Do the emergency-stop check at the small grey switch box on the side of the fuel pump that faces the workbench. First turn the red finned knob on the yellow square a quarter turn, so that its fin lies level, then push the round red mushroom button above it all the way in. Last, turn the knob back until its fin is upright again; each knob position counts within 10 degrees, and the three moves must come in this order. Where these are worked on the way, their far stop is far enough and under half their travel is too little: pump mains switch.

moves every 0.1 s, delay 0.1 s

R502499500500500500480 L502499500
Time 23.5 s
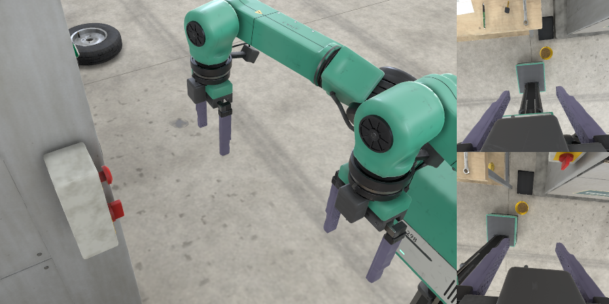C544 R493646410500600501451500587080e558597375 L543632337500600500450500587080e598599295

R500501500499501502500
R497505500498504504500
R494509499496506507500
R491513500495508510500 L502500499
R488515500495509513500
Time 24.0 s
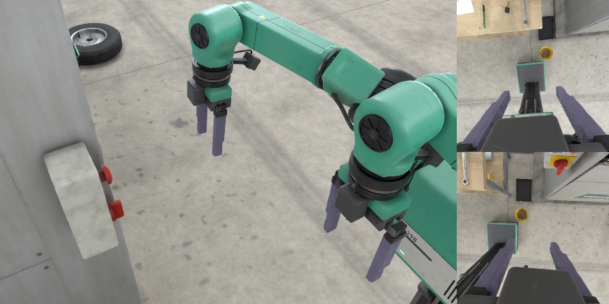C544 R489650410490599495458500591060e559597374 L543632337500600500450500587080e598599295

R487517500494509515500
R486518500494508517500
R484519501495508517500e512495501
R484519501495507517500e512493506
R484518501495505518500e510493507
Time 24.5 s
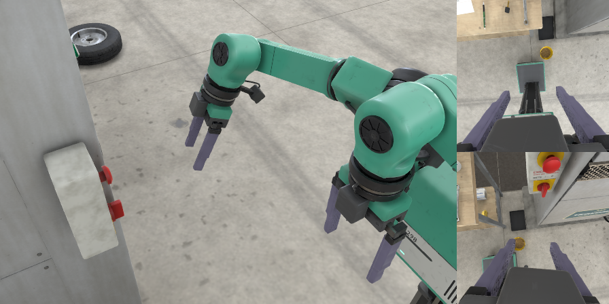C544 R480661410460591488473500596060e564595374 L543632337500600500450500587080e598599295

R484518501496504519500e508493509
R484517501496504518500
R485516501496503517500e498495513
R487516501497501516500e490501507
R488516501497500515500e481507498
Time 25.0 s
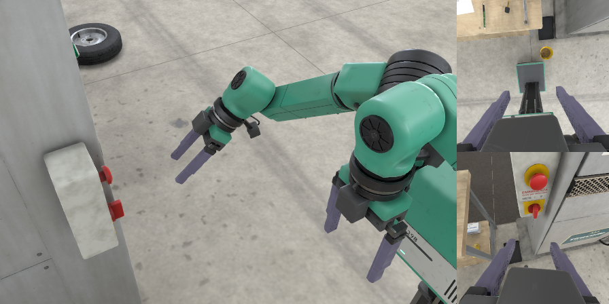C544 R472671411433573485478501598060e564593379 L543632337500600500450500587080e598599295

R487515501497500516500e474511496
R486514501497499517500
R486515501496498518500
R486516501496496518500
R486516502496495518500
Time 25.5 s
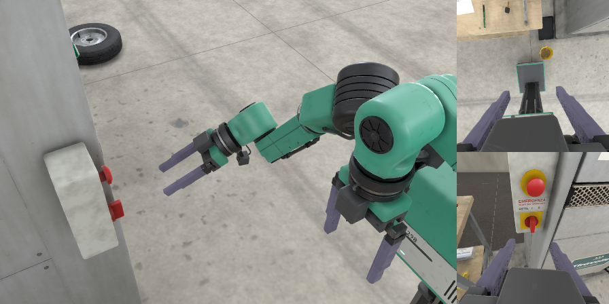C544 R464680411416548477474501596060e546600382 L543632337500600500450500587080e598599295

R487515502495494518500
R488515501495493518500e465526539
R489514500495493516500e471528540
R491512500495493514500
R493510500495493512500
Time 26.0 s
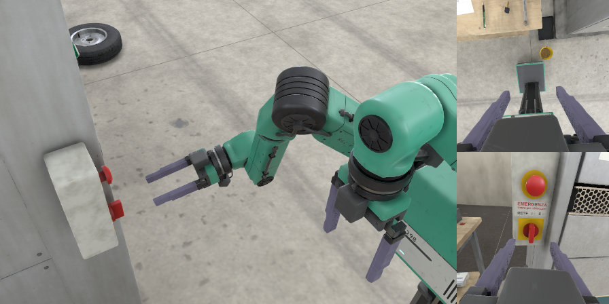C544 R456689412409518462461500592060e529615400 L543632338500600500450500587080e598599295

R495509499495493511500
R496507499496494509500
R497505500497495506500
R499503499498496504500e494516505
R501502499499497503500e494514496
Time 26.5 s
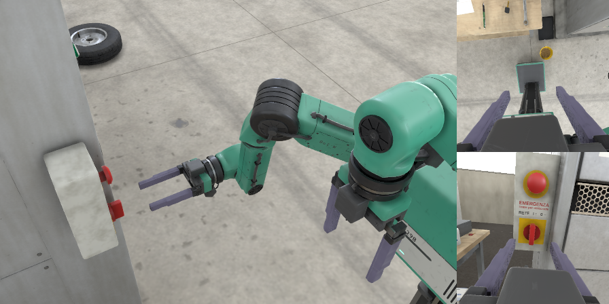C544 R453693412413501451451500587060e523627409 L543632338500600500450500587080e598599295

R501501499
hold
hold
L502499500
hold
hold
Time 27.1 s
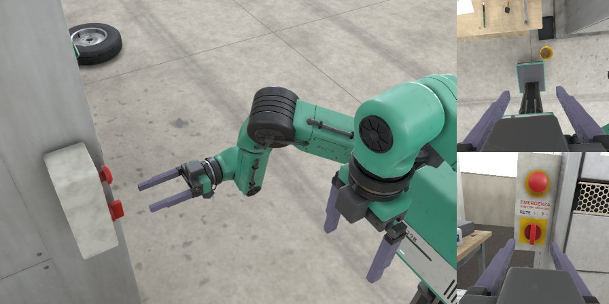C544 R453694412413500451451500587060e522630408 L543632337500600500450500587080e598599295

hold
R503497499
hold
hold
hold
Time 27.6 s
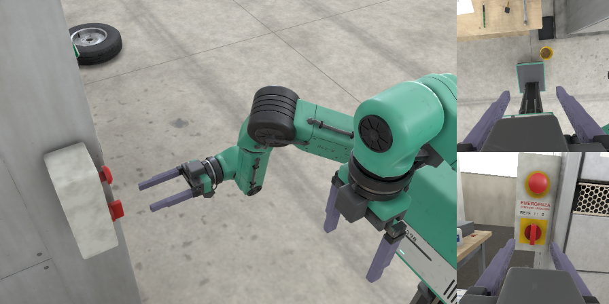C544 R454694412413500451451500587060e522629407 L543632337500600500450500587080e598599295

R500499499499500500470e498505495
R494500497e494515482
R486501492500500501500e493520474
R478501486e494523472
R473501484500500500500e497520474
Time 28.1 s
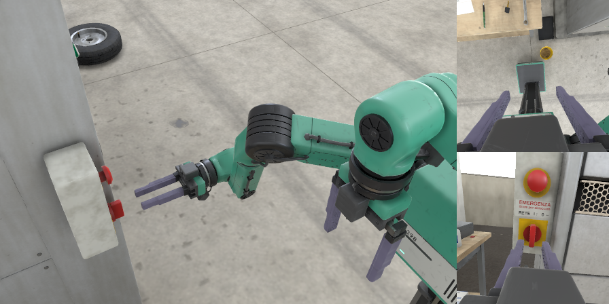C544 R447694409413499450450500587030e520636397 L543632337500600500450500587080e598599295

R476500485e499514481
R481498488e500509487
R489498492e500506493
R495499496e500504496
hold
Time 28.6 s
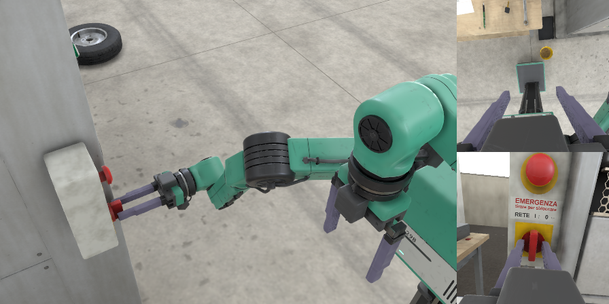C544 R438695403413500450450500587030e520641391 L543632337500600500450500587080e598599295

R500498500
hold
R502498500500500500470
hold
hold
R501499500
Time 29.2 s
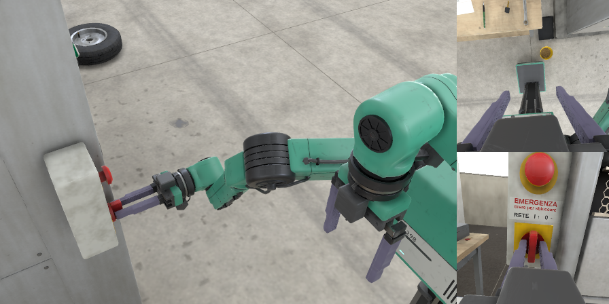C544 R437695403413500450450500587012e520641391 L543632337500600500450500587080e598599295

hold
hold
hold
hold
R501499500511500507500
R501499500523500514500
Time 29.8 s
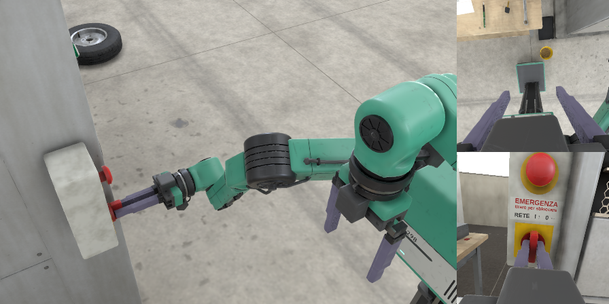C544 R437695403413500450451493587012e520642390 L543632337500600500450500587080e598599295

R501499500534500520500
R501499500541500523500e501509492
R501499500544500525500e500503499
R501499500544500526500e500500500
R501499500543500525500e500501500
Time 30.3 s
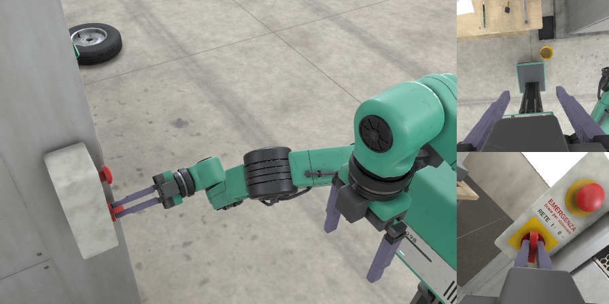C544 R437695403413500450470420552012e520645387 L543632337500600500451500587080e598599295

R501499500541501524500e500500500
R501499500534501521500e500500500
R501499500525501516500e500500500
R501499500514500509500
hold
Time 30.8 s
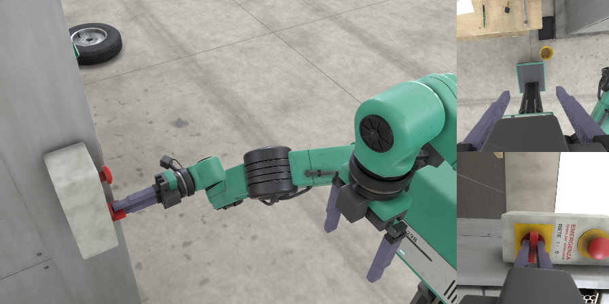C544 R437695403414500450499400501012e520645387 L543632337500600500450500587080e598599295

hold
hold
R501499500499500501518
hold
hold
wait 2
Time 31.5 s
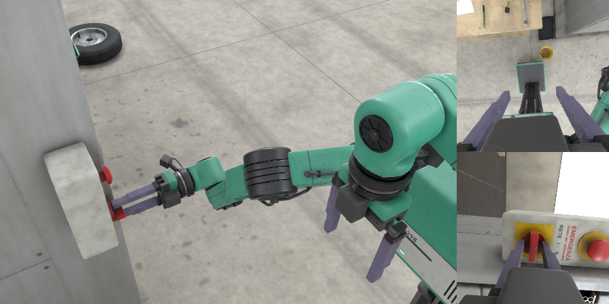C544 R437695403414500450500400501030e520646387 L543632338500600500450500587080e598599295

hold
R506498502
R514498506500501501500
R518495509502501499500
R517489508504500494500e503482495
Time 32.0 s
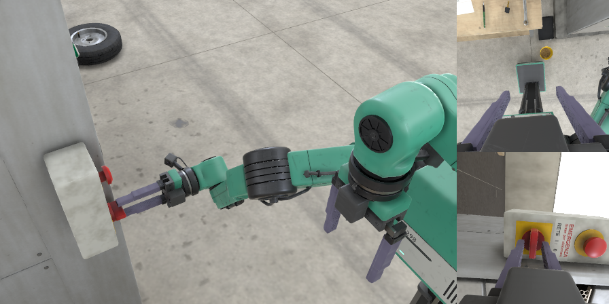C544 R442694405413501451500400500030e520644386 L543632337500600500450500587080e598599295

R514479506506499490470e506470493
R511467504507499487500e511465485
R507460502508499485500
R504458500508500485500
R500462499508500487500
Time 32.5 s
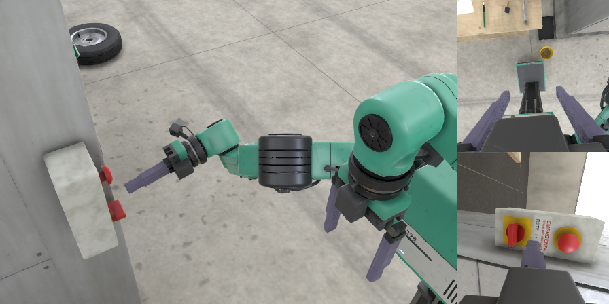C544 R446677408417528452475404486000e527627378 L543632337500600500450500587080e598599295

R497470497507500489500
R493480496504500492500
R491489495
R490494494
R491497493
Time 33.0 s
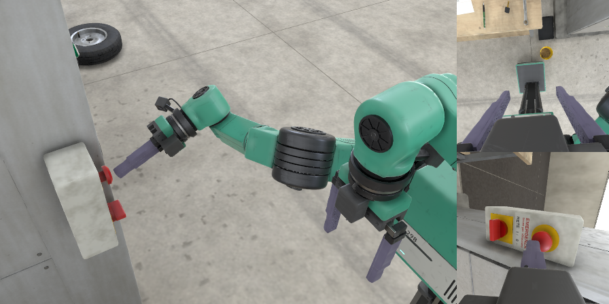C544 R441668406421541454464409480000e531622375 L543632338500600500450500587080e598599295

R493498494
R492498493
R491498493
hold
hold
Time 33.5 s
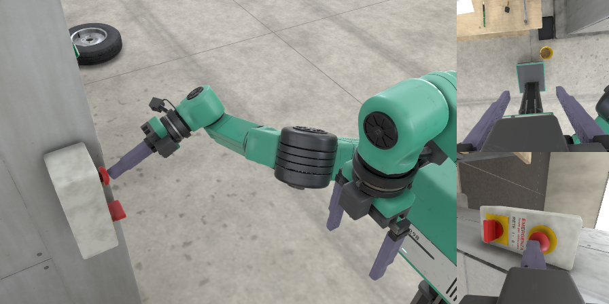C544 R440667405421541455464409480000e530623375 L544632338500600500450500587080e598599295

hold
hold
R504500500
R511502504500500501530
R516511507498500504500
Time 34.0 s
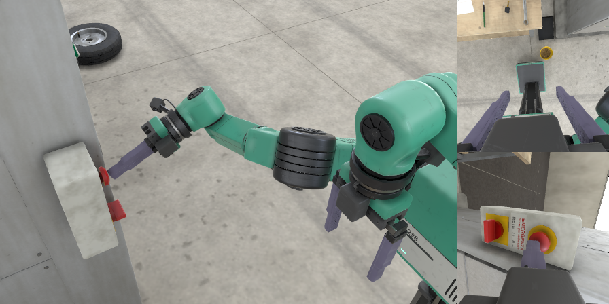C544 R441668405421541455464409480000e531623374 L543632337500600500450500587080e598599295

R518519507495500509500
R514528506493500513500
R507535504492500514500
R501540501492500515500 L501500500
R497539498492500515500
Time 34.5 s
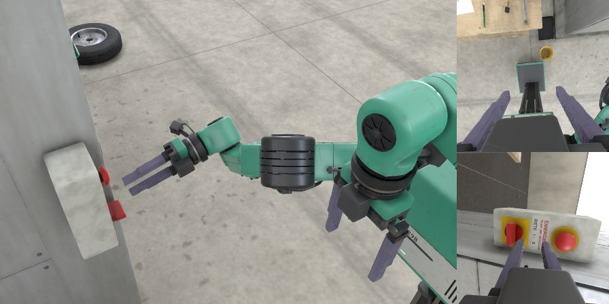C544 R446685408415516451486401492030e523633382 L544632338500600500451500587080e598599295

R493530495493500513500
R491518493494500510500
R490507492497500506500 L504499499
R488501491
R490498492
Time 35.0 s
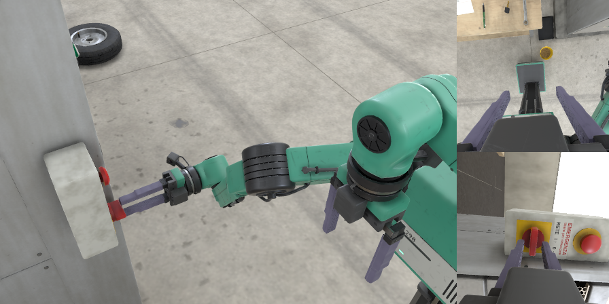C544 R440695404414498450502400501030e520645389 L543632337500600500450500587080e598599295

R493498495
R496499497
hold
hold
R502498499500501500470
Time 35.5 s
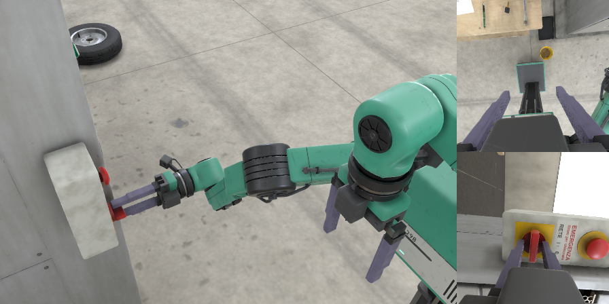C544 R437695403413499450501400501030e520645388 L543632337500600500450500587080e598599295

hold
R502498499500500500500
hold
hold
hold
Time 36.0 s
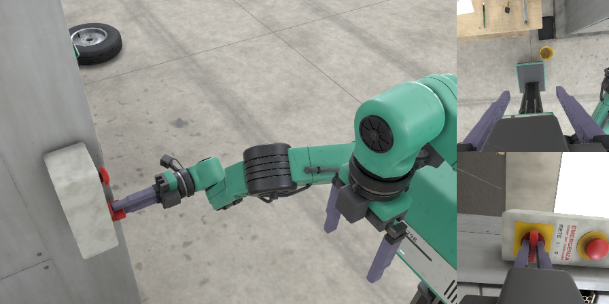C544 R437695403413500451500400500012e520644388 L543632337500600500450500587080e598599295

R502499500488499495500
R502499500475499488500
R502499500465499482500e499495510
R502499500459499479500e499501505
R502498500456499477500e499503503
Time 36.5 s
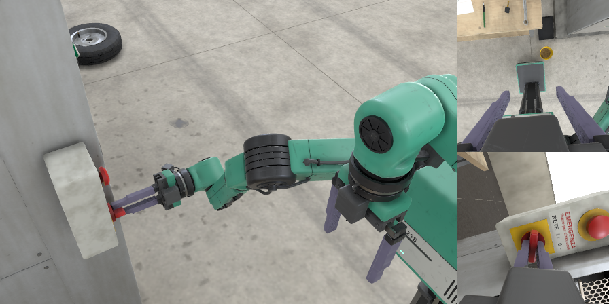C544 R437695403413500451474414545012e520641391 L543632337500600500450500587080e598599295

R502498500454499476500e499503503
R502498500455499477500e499503503
R502498500458499479500e499505502
R501498500465499483500e499505502
R501498500473499487500e499504503
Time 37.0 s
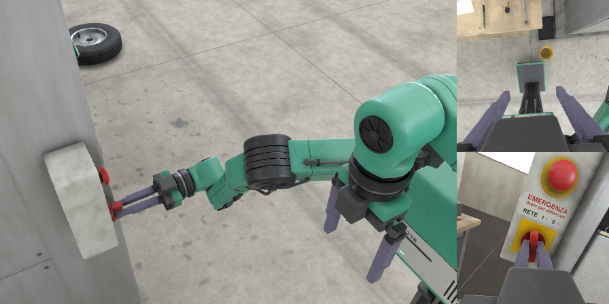C544 R437695403413501451451485586012e520641391 L543632337500600500450500587080e598599295

R501498501484499493500
hold
hold
R501497501499500502518
hold
hold
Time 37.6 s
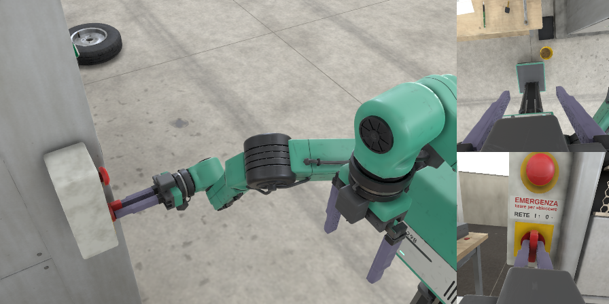C544 R437695403413500451451500587018e520641391 L543632337500600500450500587080e598599295

hold
R503499500
R511498504500499501500
R521498509500499501540
R531498516500499501540
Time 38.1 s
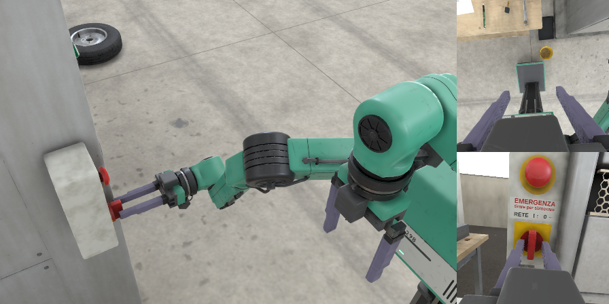C544 R441695405413499450450500587060e520641392 L543632337500600500450500587080e598599295

R537499520500500500520e500489518
R537499521500500500500e501484527
R534499518e502487526
R525500513e501495518
R516500507e501497513
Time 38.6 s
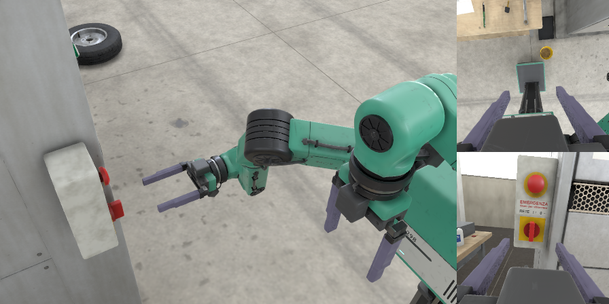C544 R458695416413498450450500587080e520636402 L544632338500600500451500587080e598599295

R508499502
hold
hold
L502499500
hold
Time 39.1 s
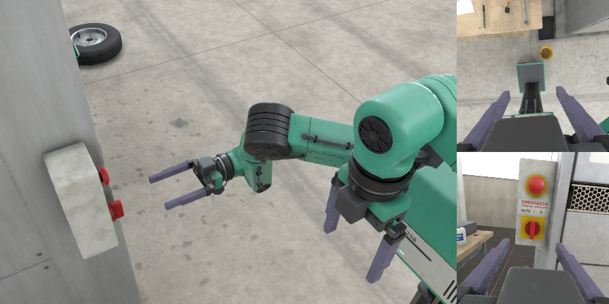C544 R460695416413499450450500587080e520635404 L543632337500600500450500587080e598599295

hold
hold
hold
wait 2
R502499500
hold
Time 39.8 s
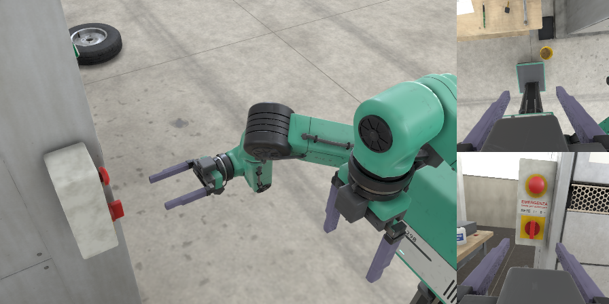C544 R460695416413499450450500587080e520635404 L543632337500600500450500587080e598599295

hold
hold
hold
hold
hold
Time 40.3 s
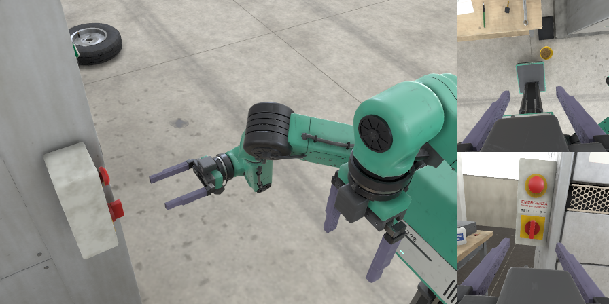C544 R460695416413499450450500587080e520635404 L543632337500600500450500587080e598599295

hold
hold
hold
hold
hold
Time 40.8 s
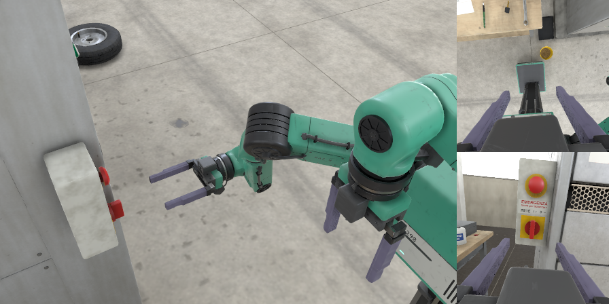C544 R460695416413499450450500587080e520635404 L543632337500600500450500587080e598599295

done
